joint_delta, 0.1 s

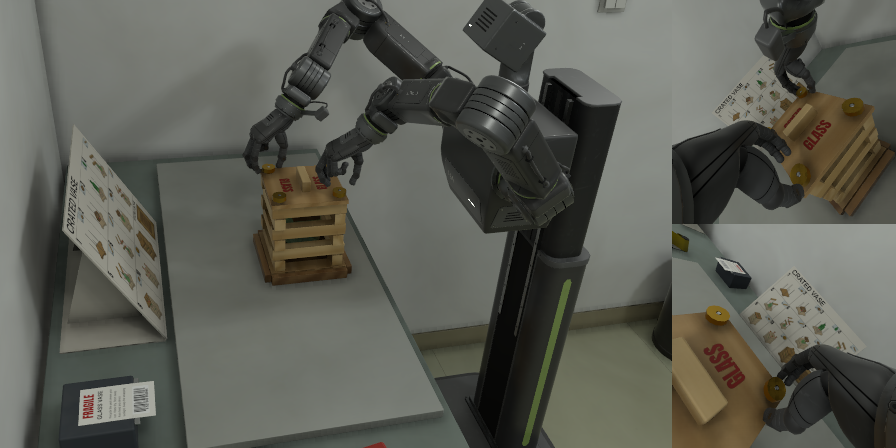R joints 133 38 -124 112 86 -53 62, 527 -109 1054, 0 0 -100, 97 23 0, 37, tips 13 14 104, 19 64 106, 5 65 105, -8 34 52, -18 33 47. L joints 143 27 -114 128 91 -61 88, 405 21 1079, 0 0 -100, -98 22 0, 36, tips 13 -15 104, 20 -63 105, 5 -63 106, -9 -33 55, -18 -33 50. Torso joints 665. Base. Camera 770 1274 1788, -24 -82 -53, -97 25 5

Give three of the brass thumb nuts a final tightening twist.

R494503507495514509461499t500500500i500500500m500499500r500500501l501500503 L500500500500500500500501t500500500i500500500m500500500r500500500l500500500 B500500500
